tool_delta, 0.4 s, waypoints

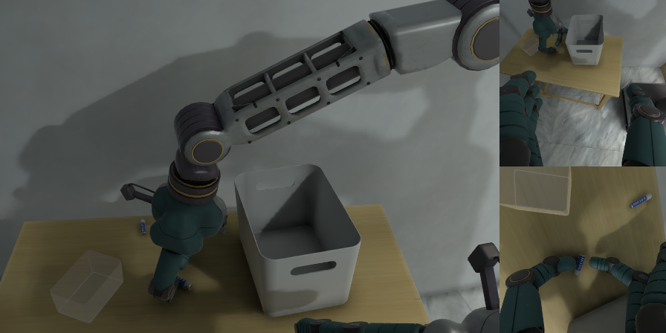R -148 796 770, -21 97 9, 27 -3 96, 27, tips 0 -29 208, 37 164 206, 0 26 211, -37 164 206. L 184 567 438, -28 64 72, 95 7 30, 202, tips 0 120 232, 37 -117 234, 0 -117 234, -37 -117 234. Camera 810, 0 57 82, 100 1 0

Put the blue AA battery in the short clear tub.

R497498512500500500499t500501499i500499500m500500500r500499500 L500500500
